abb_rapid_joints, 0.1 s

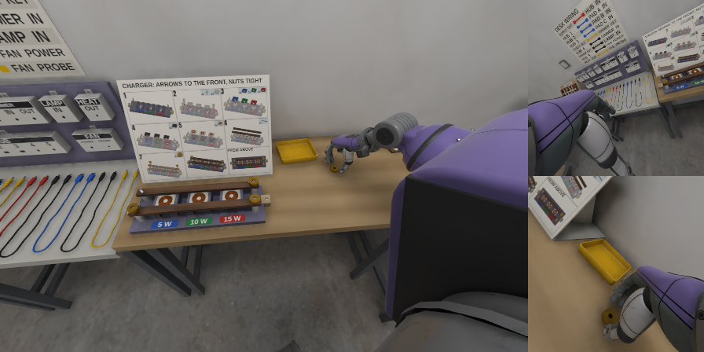R joints -1 62 21 101 61 -52 5, 418 -488 32, 0 0 -100, 100 -6 0, 36, tips 15 21 124, 24 72 126, 6 73 125, -10 40 66. L joints 126 116 -46 138 112 -95 27, 240 360 377, 0 0 -100, -100 0 0, 96, tips 15 12 123, 21 -106 124, 4 -106 125, -13 -107 122. Torso joints 441. Base. Head -32 49. Camera 149 -41 502, 56 -35 -75, -53 -85 0
T_ROB_R: MoveAbsJ [-0.7,61.6,21.1,101.5,60.6,-51.7,5.0], vmax, fine, tool0;
T_ROB_R: g_MoveTo 36.5;
T_ROB_R: Set_thumb [15.2,21.1,124.3];
T_ROB_R: Set_index [24.3,72.3,125.6];
T_ROB_R: Set_middle [6.4,73.0,125.4];
T_ROB_R: Set_ring [-9.9,40.3,65.6];
T_ROB_L: MoveAbsJ [125.6,115.6,-46.0,137.8,112.3,-94.8,27.5], vmax, fine, tool0;
T_ROB_L: g_MoveTo 96.0;
T_ROB_L: Set_thumb [15.1,12.0,123.1];
T_ROB_L: Set_index [21.1,-105.7,124.2];
T_ROB_L: Set_middle [4.0,-106.2,125.3];
T_ROB_L: Set_ring [-12.5,-106.9,121.5];
Set_torso [441.3];
Set_base [0.0,0.0,0.0];
Set_head [-31.8,48.7];

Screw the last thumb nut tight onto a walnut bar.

T_ROB_R: MoveAbsJ [0.5,61.1,18.8,99.9,60.3,-50.3,4.3], vmax, fine, tool0;
T_ROB_R: g_MoveTo 32.1;
T_ROB_R: Set_thumb [15.2,24.1,124.3];
T_ROB_R: Set_index [23.3,68.3,125.6];
T_ROB_R: Set_middle [6.5,70.0,125.4];
T_ROB_R: Set_ring [-9.9,40.7,65.2];
Set_base [0.0,0.1,0.0];
Set_head [-31.6,48.6];
